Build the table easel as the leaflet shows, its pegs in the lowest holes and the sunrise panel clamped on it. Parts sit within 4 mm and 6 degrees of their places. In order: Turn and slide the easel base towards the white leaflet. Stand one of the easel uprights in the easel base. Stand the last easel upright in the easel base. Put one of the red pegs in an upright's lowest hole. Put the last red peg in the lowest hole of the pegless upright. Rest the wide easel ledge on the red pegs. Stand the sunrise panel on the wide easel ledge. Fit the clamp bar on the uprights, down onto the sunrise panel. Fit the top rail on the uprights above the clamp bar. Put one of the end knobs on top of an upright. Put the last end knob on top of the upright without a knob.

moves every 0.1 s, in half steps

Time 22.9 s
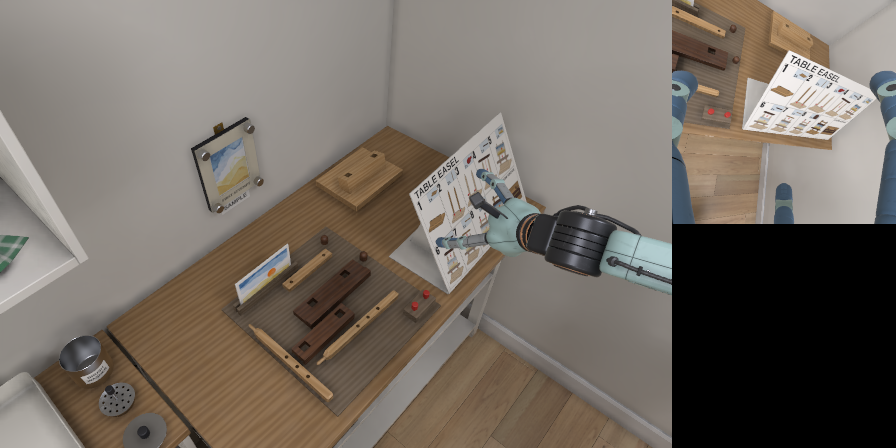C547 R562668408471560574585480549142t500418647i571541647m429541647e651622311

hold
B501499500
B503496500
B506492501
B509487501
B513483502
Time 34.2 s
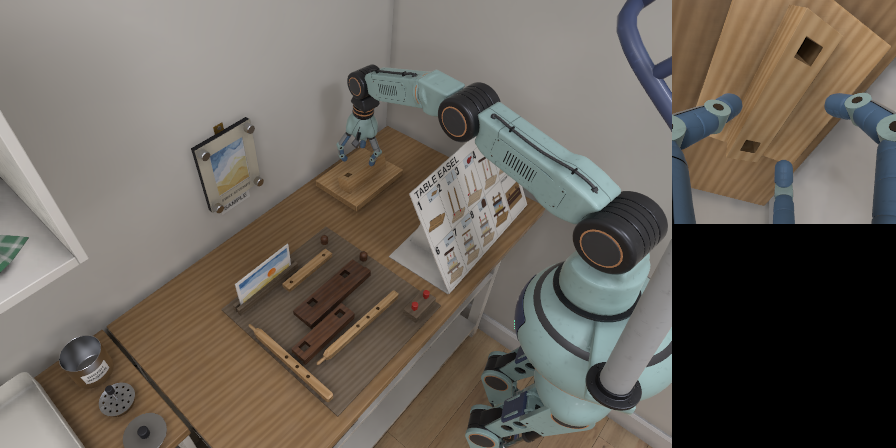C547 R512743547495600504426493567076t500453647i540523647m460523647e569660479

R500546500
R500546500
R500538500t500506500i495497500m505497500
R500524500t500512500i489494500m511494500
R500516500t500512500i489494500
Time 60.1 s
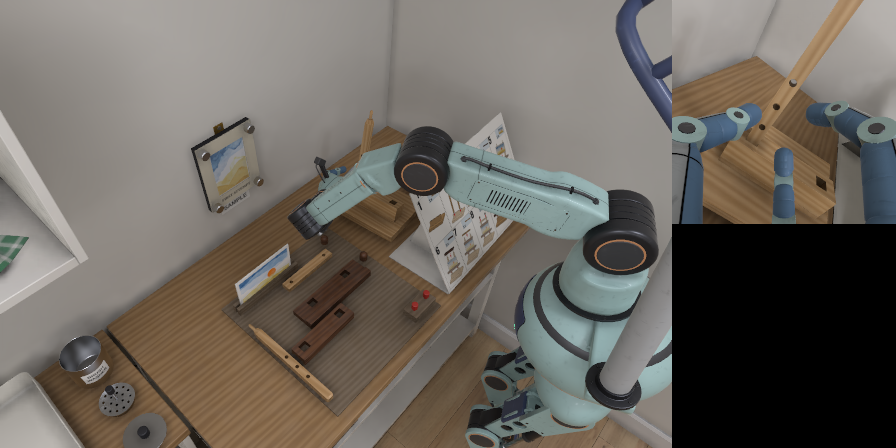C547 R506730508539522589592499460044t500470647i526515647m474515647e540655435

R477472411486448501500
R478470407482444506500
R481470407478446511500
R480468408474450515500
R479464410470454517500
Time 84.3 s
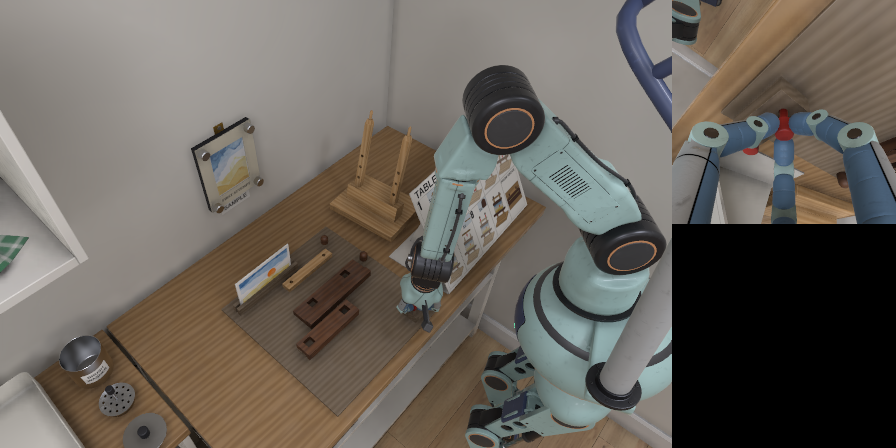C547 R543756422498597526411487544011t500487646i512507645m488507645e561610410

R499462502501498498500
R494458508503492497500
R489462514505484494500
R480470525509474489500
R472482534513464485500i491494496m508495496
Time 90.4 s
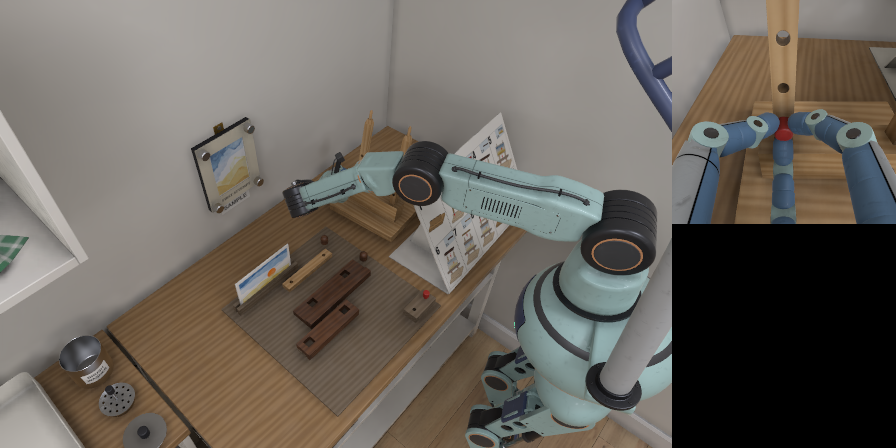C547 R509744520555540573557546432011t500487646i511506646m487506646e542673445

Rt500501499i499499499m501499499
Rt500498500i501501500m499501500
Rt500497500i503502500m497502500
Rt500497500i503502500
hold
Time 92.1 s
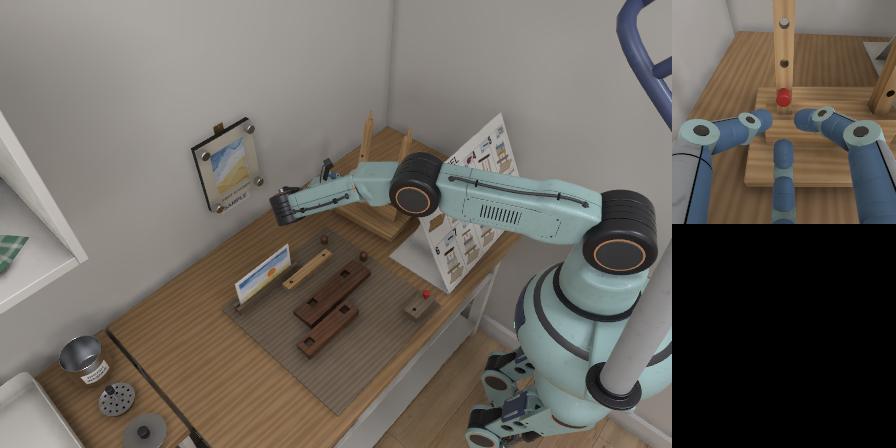C547 R501741509555540573557546432023t500480646i517509647m483509647e539675439

R467480439499496504500
R480478437500494513500m499501500
R494472435500492526500
R510468435499494536500
R524462437496498549500
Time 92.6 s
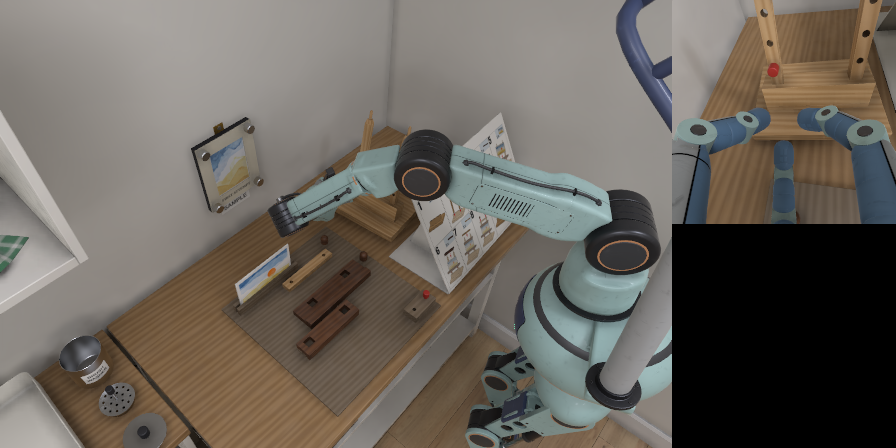C547 R498734491541550576549558435027t500478646i518511647m482510647e539654430

R536462441492504556500
R539460447491512558500
R541460451490518559500
R539462457488522558500
R537462458487526557500
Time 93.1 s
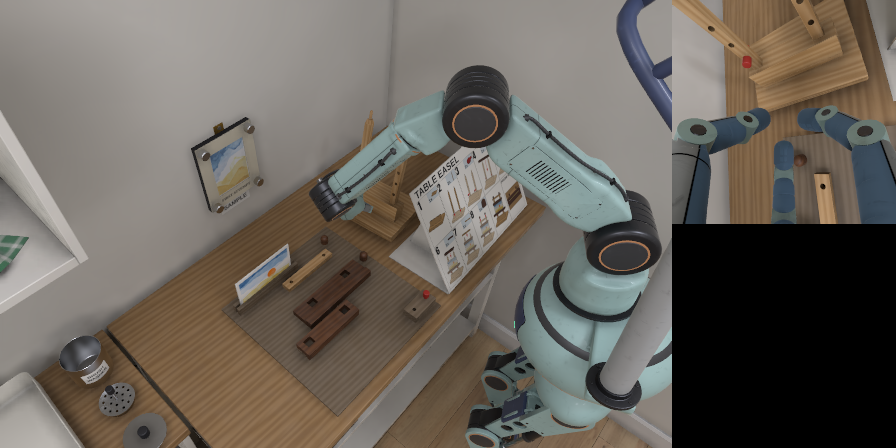C547 R507724477516572568503568427027t500478646i518511647m482510647e555619424

R537462458487530554500
R539462457486534551500
R539462457486538551500
R536464457486538548500
R536464457485540547500
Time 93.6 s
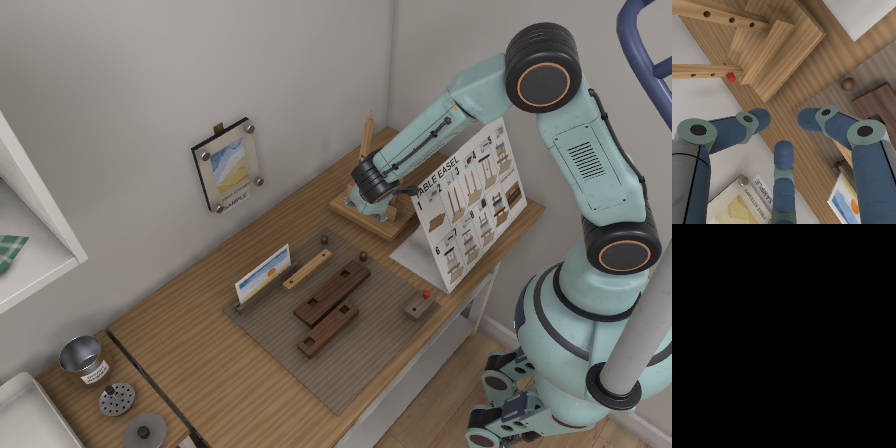C547 R516715466499582557455550427027t500478646i518511647m482510647e575599420

R537470458483540546500
R537478458481542544500
R536490460480544540500
R536506463477548538500
R538520464476550532500
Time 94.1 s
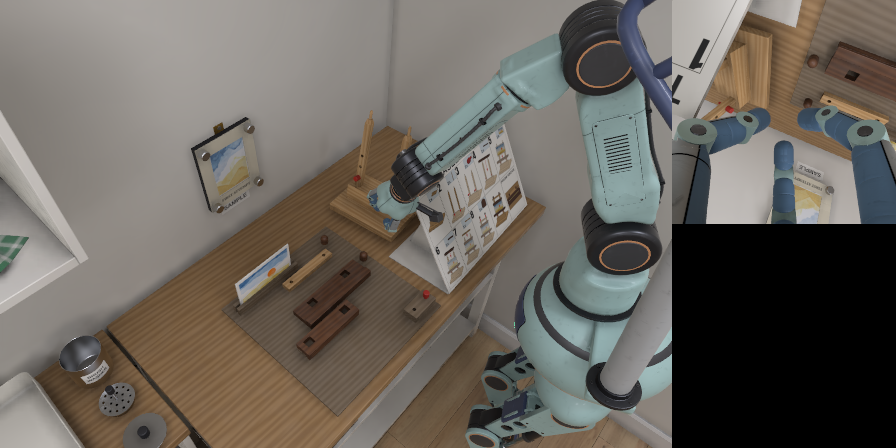C547 R527711454484589544412508452027t500478646i518511647m482510647e591590417

R538534464475552526500
R538544464475554521500
R538550464476556516500
R539552462479558513500
R542554459482560509500
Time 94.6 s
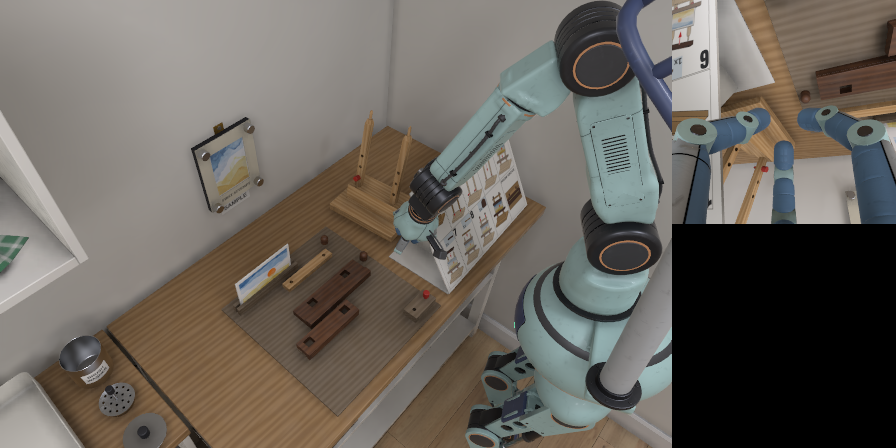C547 R538724443488594532401486504027t500478646i518511647m482510647e590590416

R540554461485560506500
R540556461489562504500
R540556461492560501500
R537550465494554501500
R530540470496546499500
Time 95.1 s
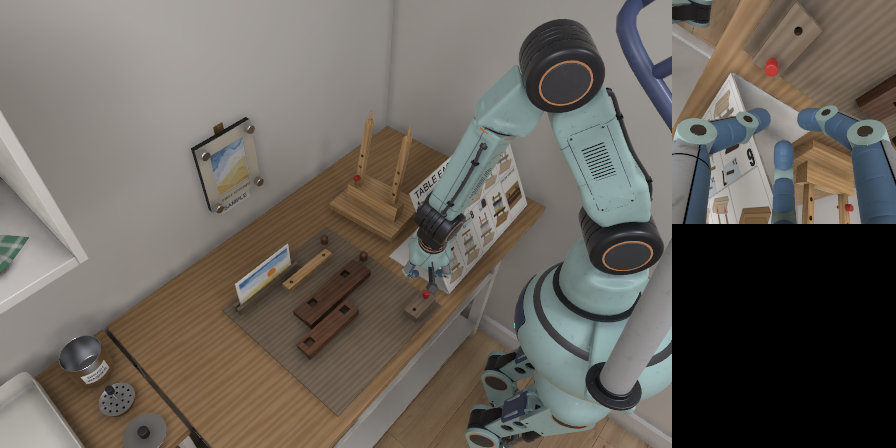C547 R548738433502596527418486555027t500478646i518511647m482510647e579596415

R522528479497532500500
R512516489497518500500
R507508495498508499500
R501504498
R501502498500502500500
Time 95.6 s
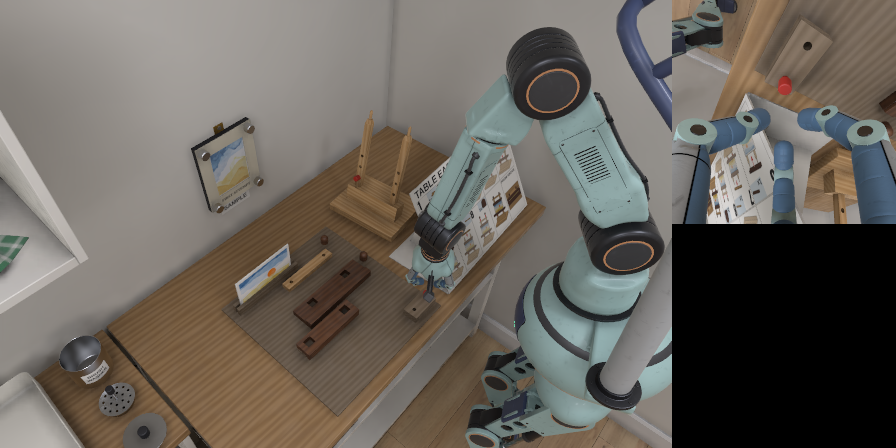C547 R551742430506597525425488565027t500478646i518511647m482510647e575599415

hold
hold
R500508500
R499518502
R497530500
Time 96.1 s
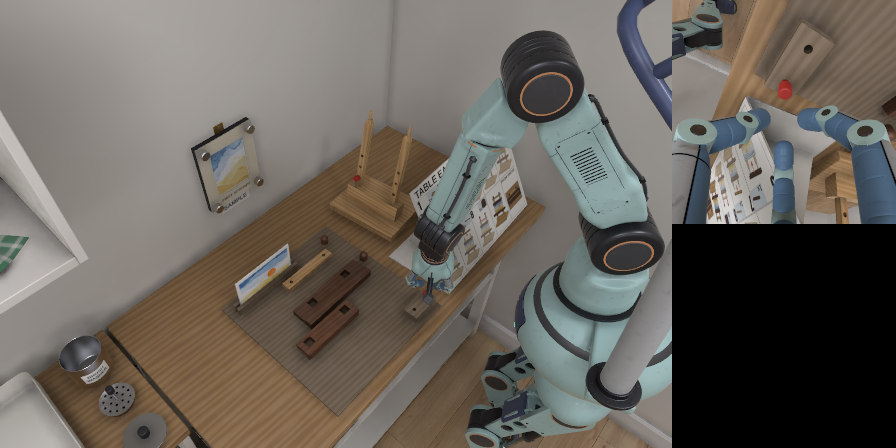C547 R551744430506597525426488566027t500478646i518511647m482510647e573600415

R497540500
R500544500
R500542500
R500536500
R500526500t500506500i495497500m506497500
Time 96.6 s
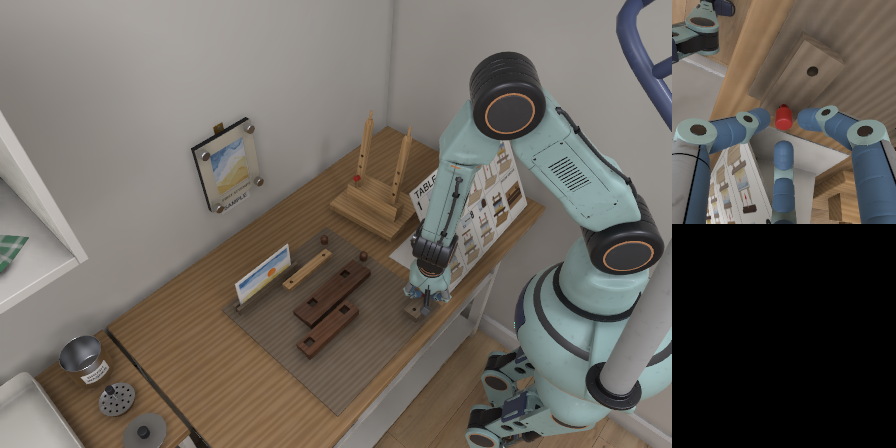C547 R551755430506597525426488566026t500479646i518511647m482510647e563609416

R500516500t500504500i498499499m502499499
R499510502t500504498i494496497m507496497
Rt500505500i496497500m505497500
R500502500t500503501i498499501m503499501
Rt500500501i498499501m500500501
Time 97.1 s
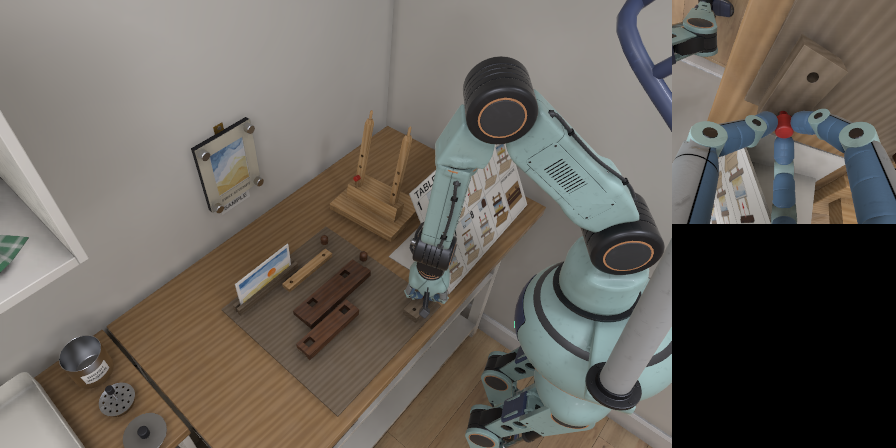C547 R551757431506597525426488566014t500485647i513508646m488507647e561611416

Rt500500499i498499499m503498498
Rt500504497i494496496m507495495
Rt500506497i493495496m509495495
Rt500504498i495497497m506497497
hold
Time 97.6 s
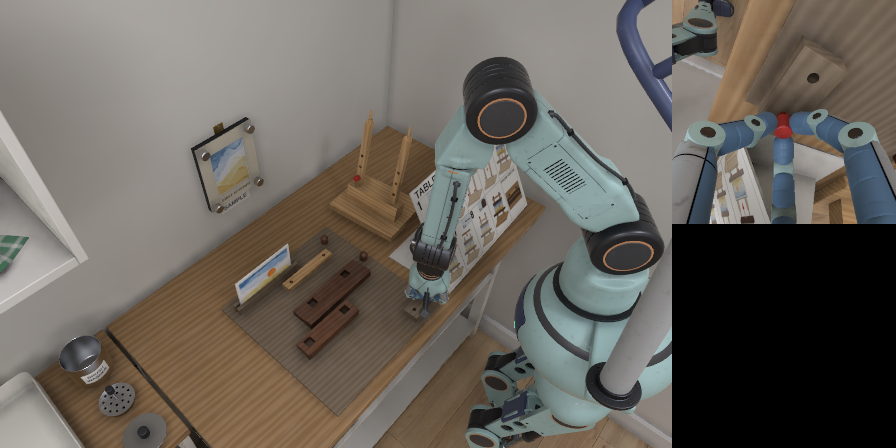C547 R551757431506597525426488566012t500485646i512507645m489506645e561611416

Rt500504498
Ri494497497
Rt500505498
Rm506497497
R500496500
R500488500
R500476500i493496496
R500464500500498500500m507497496
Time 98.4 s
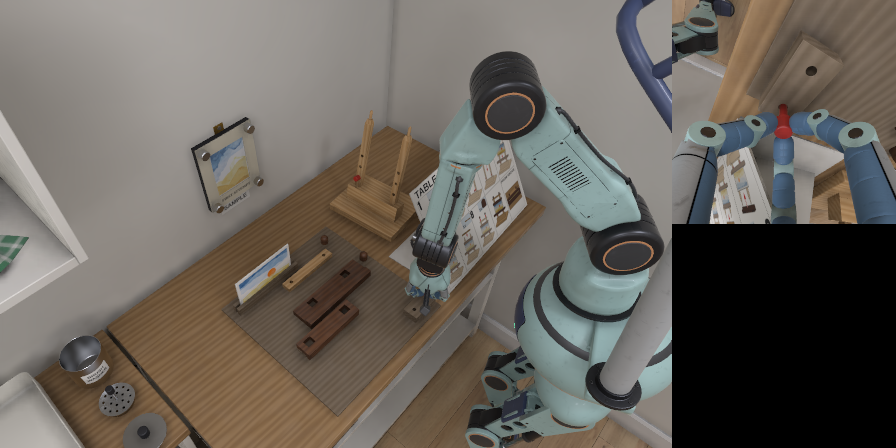C547 R551753430506597525425488565011t500485646i512507645m489506645e563608416

R499452502502494501500t500506497
R495444506504486498500m507496496
R489438514507476495500
R483436520509464495500i492495495
R481434526512456492500
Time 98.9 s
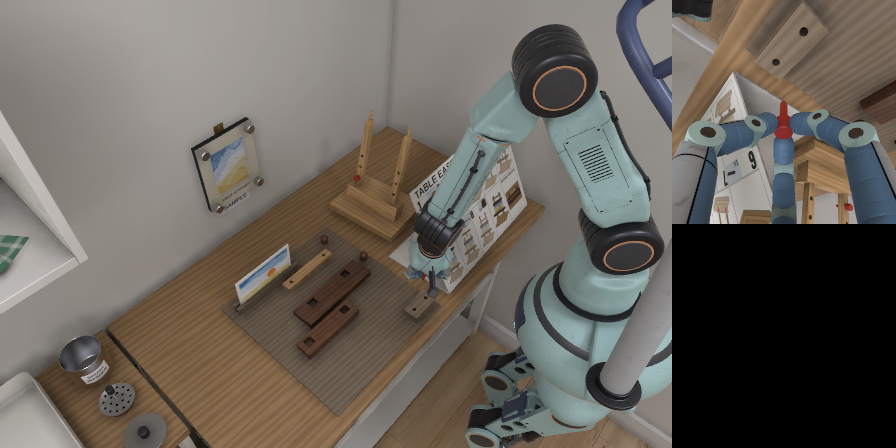C547 R548737434502595532412486546011t500486645i512507645m489506645e577597414

R479434529516452490500t500506497m508496496
R476432529517450488500
R473430530519448487500
R473428530518450484500
R474426531520452483500
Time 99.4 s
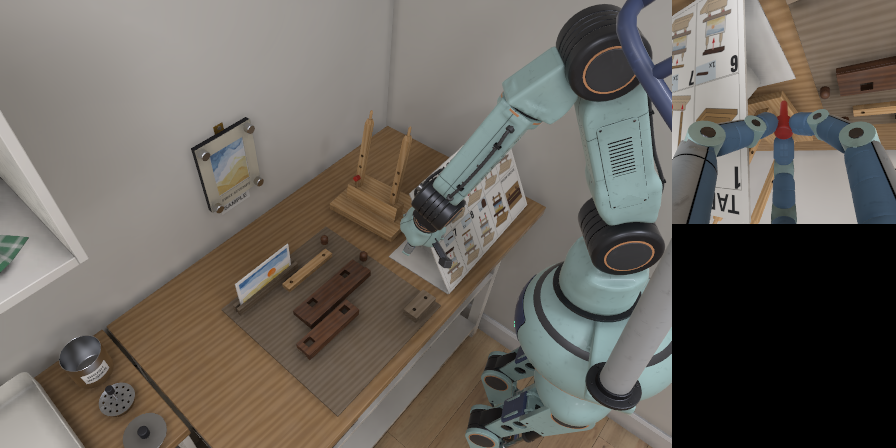C547 R541718443495589546400495500011t500486645i512507645m489506645e591590413

R474428531521452481500
R473428532521454478500
R472432534522456474500
R472440534521458471500
R473456535520462467500
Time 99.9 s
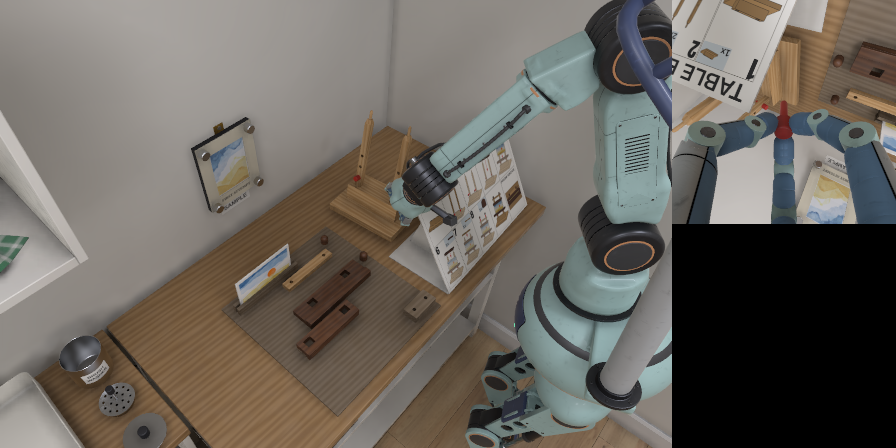C547 R534699452493580559411521460011t500486645i512507645m489506645e599587412

R476478535517466464500
R478502536513470459500
R479522537511474455500
R481538539511476452500
R481546539510476451500
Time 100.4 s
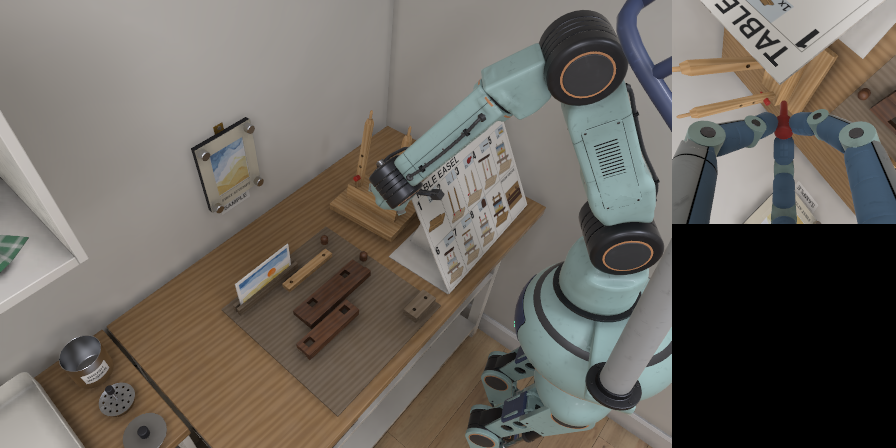C547 R529702462506574567437554445011t500486645i512507645m489506645e585593415

R482548540505478450500
R482550540502478450500
R482552540502478450500
R481554542501480452500
R483556543500480450500
